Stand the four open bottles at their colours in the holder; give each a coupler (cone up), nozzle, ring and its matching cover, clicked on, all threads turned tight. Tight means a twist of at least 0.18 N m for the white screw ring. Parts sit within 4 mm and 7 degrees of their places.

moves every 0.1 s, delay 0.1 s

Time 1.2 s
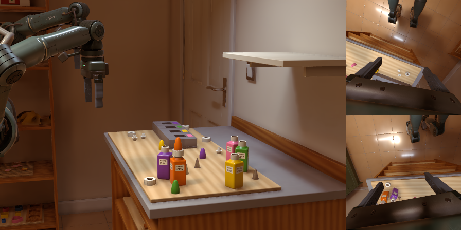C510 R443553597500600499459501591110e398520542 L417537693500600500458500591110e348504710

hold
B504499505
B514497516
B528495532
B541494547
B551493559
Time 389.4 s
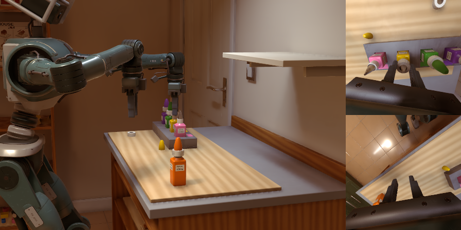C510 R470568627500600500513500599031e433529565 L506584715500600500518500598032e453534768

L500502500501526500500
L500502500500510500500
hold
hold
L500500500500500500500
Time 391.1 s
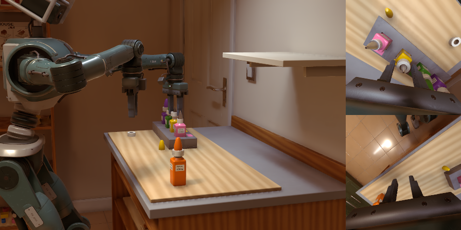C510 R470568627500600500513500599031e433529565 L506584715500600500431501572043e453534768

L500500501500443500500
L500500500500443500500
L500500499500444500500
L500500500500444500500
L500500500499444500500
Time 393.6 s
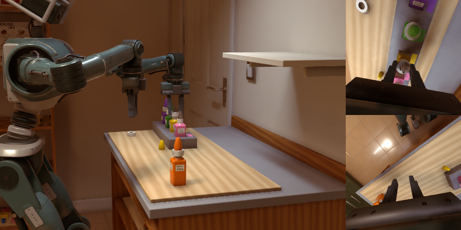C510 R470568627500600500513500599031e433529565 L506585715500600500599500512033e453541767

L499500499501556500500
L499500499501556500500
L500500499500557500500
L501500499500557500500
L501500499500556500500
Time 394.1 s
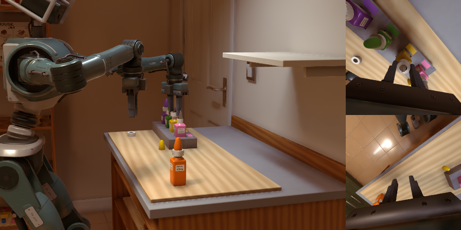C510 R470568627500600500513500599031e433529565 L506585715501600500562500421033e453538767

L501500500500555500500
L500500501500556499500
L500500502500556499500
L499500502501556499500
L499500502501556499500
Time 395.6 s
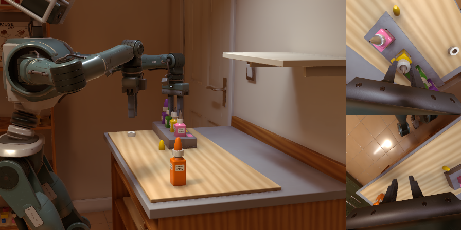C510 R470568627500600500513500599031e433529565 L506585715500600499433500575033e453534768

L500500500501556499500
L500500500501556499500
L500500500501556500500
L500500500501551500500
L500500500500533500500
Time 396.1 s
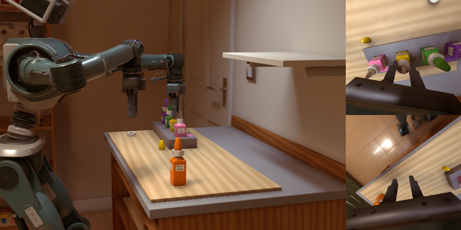C510 R470568627500600500513500599031e433529565 L506585715500600500530500595033e453533768

L500500500
L500500500500502500500
hold
L500500500500497500511
L500500500500477500500
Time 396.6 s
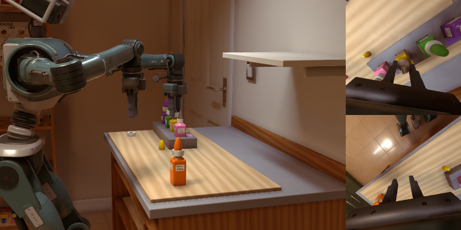C510 R470568627500600500513500599031e433529565 L506585715500600500556500583033e453533768

L500500500500456500500
L500500500499446500500
L500500500499444500500
L500500500499443501500
L500500500500443501500
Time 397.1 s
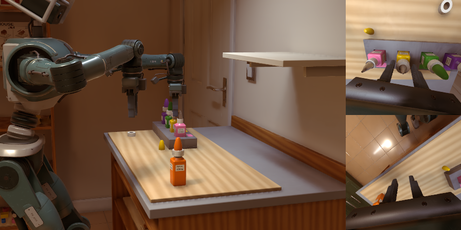C510 R470568627500600500513500599031e433529565 L506585715500600500487500599044e453534768

L500500500500444500500
L500500500500444500500
L500500500499444500500
L500500500499444500500
L500501500499443500500
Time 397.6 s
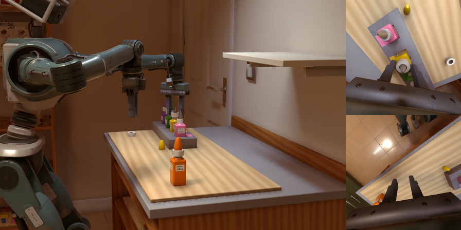C510 R470568627500600500513500599031e433529565 L506585715500600500408500540044e453534768

L499500500500444500500
L500500500500444501500
L500500500499443500500e500505500
L500500500499443500500
L500500500500444500500
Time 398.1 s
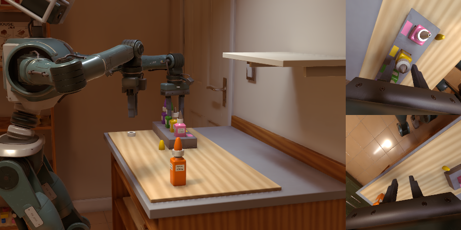C510 R470568627500600500513500599031e433530565 L506585715501600500419500441044e453536768

L500500500500444501500
L500500500499443501500
L500500500499443500500
L500500500500443500500
L500500500500444500500
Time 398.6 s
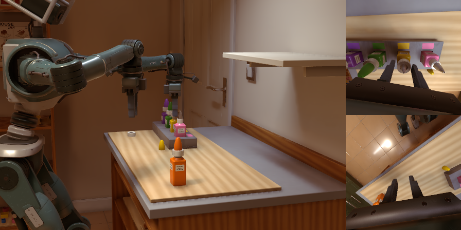C510 R470568627500600500513500599031e433530565 L506585715501600500509500400044e453537768

L500500500500444500500
L500500500500444501500
L500500500499444501500
L500500500499444500500
L500501500500444500500e500508497
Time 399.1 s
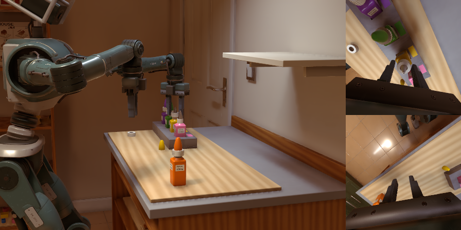C510 R470568627500600500513500599031e433530565 L506585715500600501585500447044e453539767

L500500500500444501500
L500500500500448501485
L500500500500469500500
L500500500500494500500
L500500500500523500500
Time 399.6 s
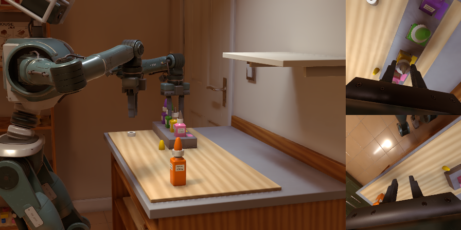C510 R470568627500600500513500599031e433530565 L506585715500600500591500542034e453542766

L500500500500545499500
L500500500500555499493
L500500500501556500504
L500500500501556500500
L500500500500556500500
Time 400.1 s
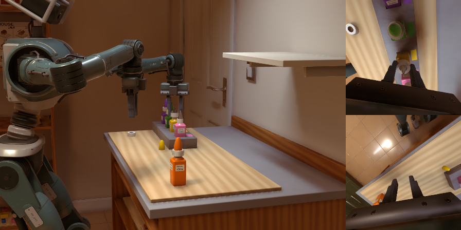C510 R470568627500600500513500599031e433529565 L506585715500600501596500471033e453540767

L499500500500556500500
L499500500500555499500
L500500500500556499500
L500500500501557500500
L500500500501557500500
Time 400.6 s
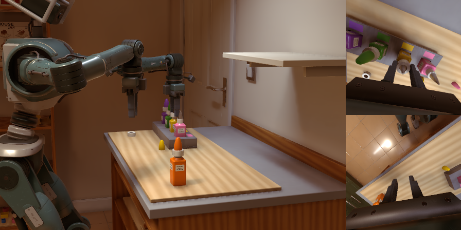C510 R470568627500600500513500599031e433529565 L506585715501600500525500403033e453538768

L500500500500556500500
L500500500500556500500
L500500500500556500500
L500500500500556500500
L500500501500556500500
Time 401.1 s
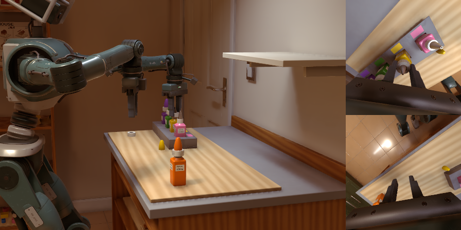C510 R470568627500600500513500599031e433529565 L506585715501600500430500429033e453536768

L500500501500556499500
L500500500501556499500
L500500500501557500500
L500500500501556500500
L500500500500556500500
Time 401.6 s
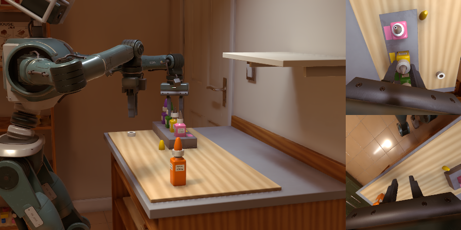C510 R470568627500600500513500599031e433529565 L506586715500600500403501524033e453535768

L500500500500556500500
L500500500501556500500
L500500500501556499500
L500500500501556500500
L500500500500555500500
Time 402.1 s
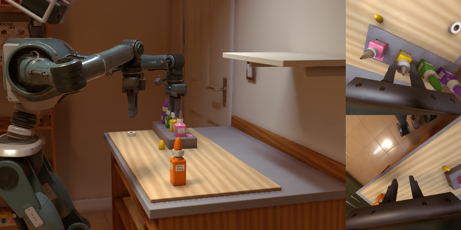C510 R470568627500600500513500599031e433529565 L506586715500600500470500595033e453534768

L500500500500556500500
L500500500501552499500
L500500500501534500500
L500500500500513500500
hold
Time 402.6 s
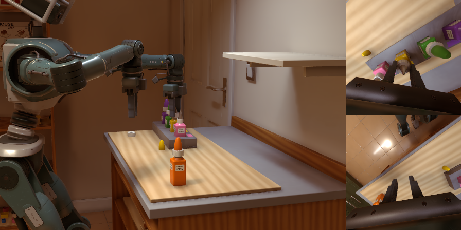C510 R470568627500600500513500599031e433529565 L506586715500600500555500583033e453533768

hold
L500500500500477500510
L500500500500454500500
L500500500500445500500
L500500500500444500500
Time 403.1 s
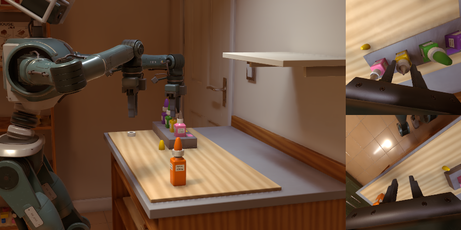C510 R470568627500600500513500599031e433529565 L506586715500600500528500596043e453534768

L500500500499443501500
L500500500499443500500
L500500501499443500500
L500500500500444500500
L500500500500444501500
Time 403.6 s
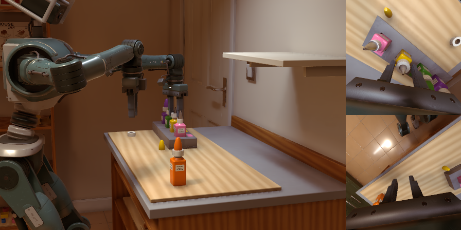C510 R470568627500600500513500599031e433529565 L506586715500600499432501573043e453534768

L500500500499444501500
L500500500499444500500
L500500500500443500500
L500500500500443500500
L500500500500444500500
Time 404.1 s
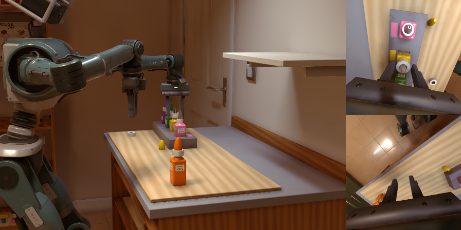C510 R470568627500600500513500599031e433529565 L506586715500600500402500479043e453535768

L500500500499444500500
L500500500499443500500e500507499
L500500500500443500500
L499500500500444500500
L500500500499444500500
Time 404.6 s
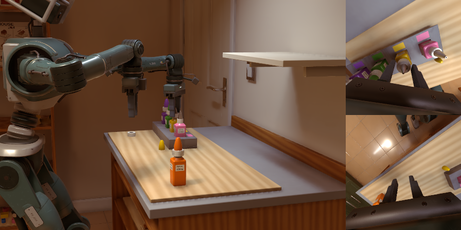C510 R470568627500600500513500599031e433529565 L506586715501600500458500409043e453538768

L500500500499443500500
L500500500500444501500
L500500499500444501500
L500501500500444500500
L500500500499444500500
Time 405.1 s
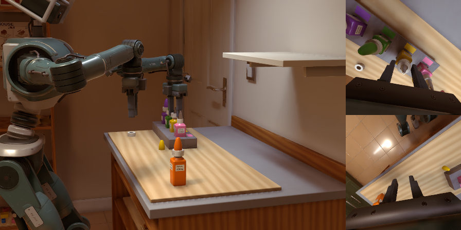C510 R470568627500600500513500599031e433529565 L506586715501600501565500424043e453539767

L500500500499444500500
L500500500500443501500
L500500500500443501500
L500500500500447500484
L500500500500468500500
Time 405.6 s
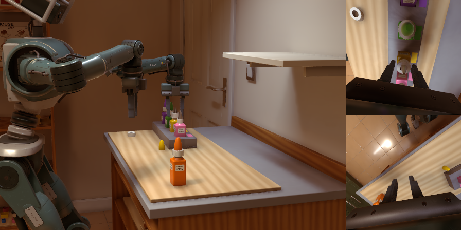C510 R470568627500600500513500599031e433529565 L506586715500600501599500517043e453541766

L500500500500494500500
L500500500500523500500
L500500500500544500500
L500500501500554499492
L500500500500555499500
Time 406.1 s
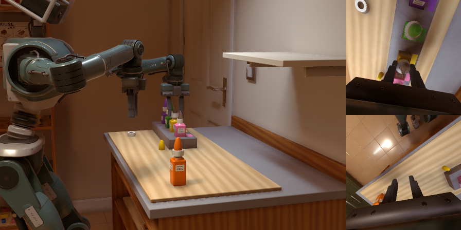C510 R470568627500600500513500599031e433529565 L506586715500600501599500512033e453541766

L500500500500556500500
L500500500501555500500
L500500500501555499500
L500500500500555499500
L500500500500556500500
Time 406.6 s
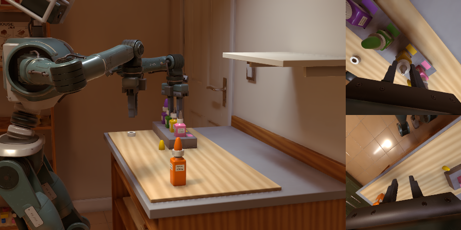C510 R470568627500600500513500599031e433529565 L506586715501600501563500422033e453539767

L500500500501555500500
L500500500501555500500
L500500501500555500500
L499500501500555500500
L499500501501556500500
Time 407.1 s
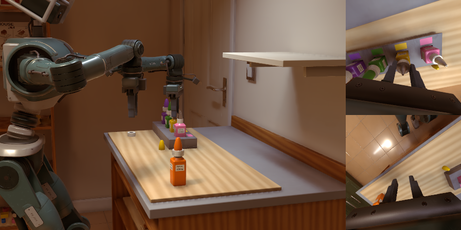C510 R470568627500600500513500599031e433529565 L506586715501600500468500405033e453537768

L500500500501556499500
L500500500501555500500
L500500500500555500500
L500500500500556500500
L500500500500555500500
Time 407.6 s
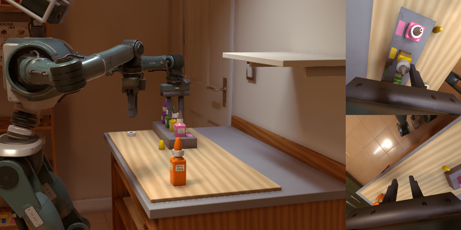C510 R470568627500600500513500599031e433529565 L506586715501600500402500478033e453536768

L500500500501555500500
L500500500501555500500
L500500500500556500500
L500500500500556500500
L500500500500553500500
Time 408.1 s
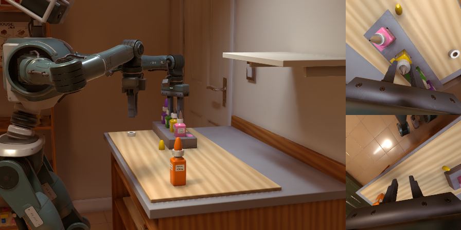C510 R470568627500600500513500599031e433529565 L506586715500600499430500571033e453535768

L500500500501540500500
L500500500501524500500
L500500500500516500500
L500500500500515500500
L500500500500515500500
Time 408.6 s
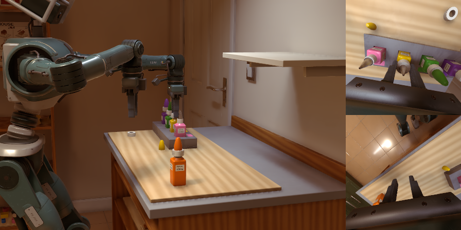C510 R470568627500600500513500599031e433529565 L506586715500600500486500599033e453534768

L500500500500515500500
L500500500500515500500
L500500500500514499500
L500500500500514499500
L500500500500515500500
